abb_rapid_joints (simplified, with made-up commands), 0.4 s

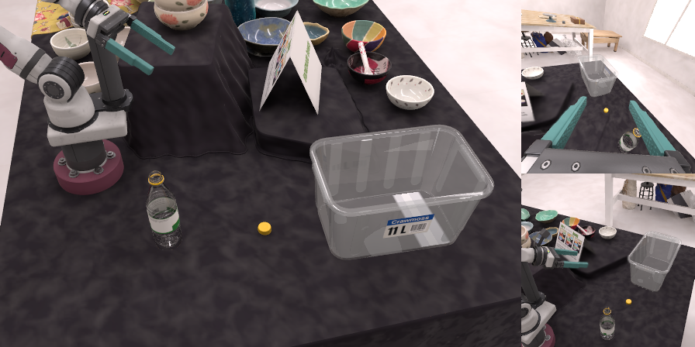R joints -69 -56 147 -34 35 -165, 141 221 398, 51 73 -46, 84 -54 8, 80. Camera 1092 224 966, -70 15 -69, 22 98 -1
MoveAbsJ [-68.9,-56.2,146.7,-33.9,34.8,-165.4], v10, fine, tool0;
g_MoveTo 80.0;

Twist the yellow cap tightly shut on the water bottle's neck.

MoveAbsJ [-59.5,-42.9,145.1,-16.1,26.4,-169.4], v200, fine, tool0;
